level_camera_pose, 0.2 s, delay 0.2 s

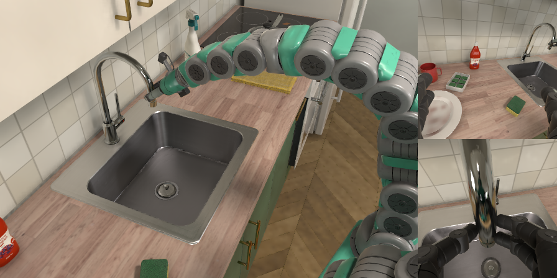R -166 594 913, -66 62 42, 54 -1 84, 19, tips 0 -19 145, 12 17 145, -12 15 145. L -122 501 151, -60 29 74, 76 -9 65, 126, tips 0 75 145, 12 -74 147, -12 -74 147. Camera 1754, 0 64 76, 100 0 0
R458648478434562542554499584019t500500500i500500500m500500500 L470625288440529574576491565126t500500500i500500500m500500500

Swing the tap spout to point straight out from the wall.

R462649476434562542554499584030t500494500i500507501m500508501
